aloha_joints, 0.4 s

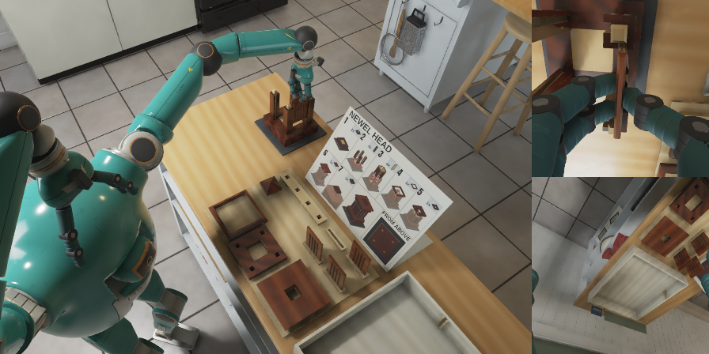R joints 162 53 -61 96 -40 115 -173, 209 -54 566, 26 0 -96, 0 100 0, 126, tips 0 -75 146, 12 74 147, -12 74 147. L joints 72 107 -71 55 -69 87 -71, 338 738 201, -1 2 -100, 79 -61 -2, 0, tips 0 8 145, 12 -9 147, -12 -9 146. Torso joints 451. Base. Camera 599 -312 1194, -21 56 -80, 94 34 0
[1.254, 1.875, -1.236, 0.962, -1.205, 1.520, -1.238, 0.00, 0.000, 0.008, 0.145, 0.012, -0.009, 0.147, -0.012, -0.009, 0.146, 2.824, 0.932, -1.069, 1.678, -0.695, 2.008, -3.011, 1.00, 0.000, -0.075, 0.146, 0.012, 0.074, 0.147, -0.012, 0.074, 0.147, 0.451, 0.000, 0.000, 0.000]

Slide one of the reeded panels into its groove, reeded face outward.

[1.188, 1.867, -1.272, 0.992, -1.149, 1.425, -1.237, 0.00, 0.000, -0.016, 0.131, 0.012, 0.012, 0.137, -0.012, 0.010, 0.137, 2.824, 0.932, -1.069, 1.678, -0.695, 2.008, -3.011, 1.00, 0.000, -0.075, 0.146, 0.012, 0.074, 0.147, -0.012, 0.074, 0.147, 0.451, 0.000, 0.000, 0.000]
